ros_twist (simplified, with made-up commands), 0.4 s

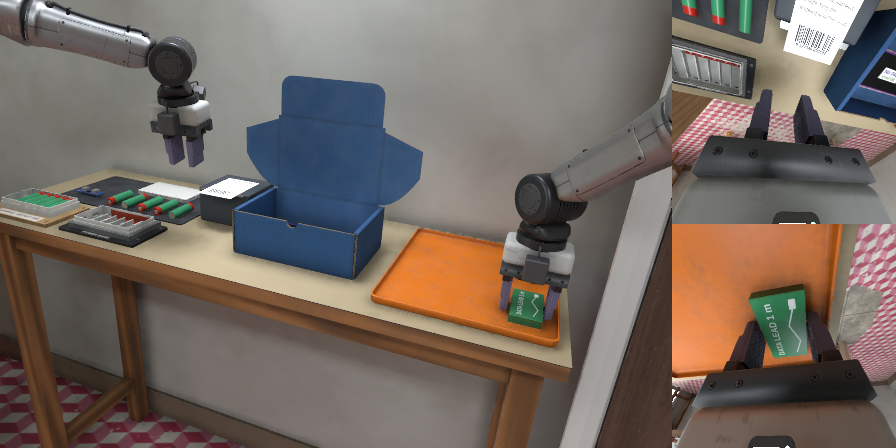R 318 -369 839, 0 0 -100, -1 -100 0, 54. L 323 262 980, 12 1 -99, 9 -100 0, 30. Base. Camera -431 -326 1228, 87 33 -37, 37 -93 5

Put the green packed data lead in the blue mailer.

right_twist: {linear: {x: -0.001, y: 0.001, z: 0.015}, angular: {x: 0.00, y: 0.00, z: 0.00}}
right_gripper: {position: 0.044}
left_twist: {linear: {x: 0.000, y: 0.000, z: 0.000}, angular: {x: 0.00, y: 0.00, z: 0.00}}
left_gripper: {position: 0.030}
cmd_vel: {linear: {x: 0.000, y: 0.000}, angular: {z: 0.000}}
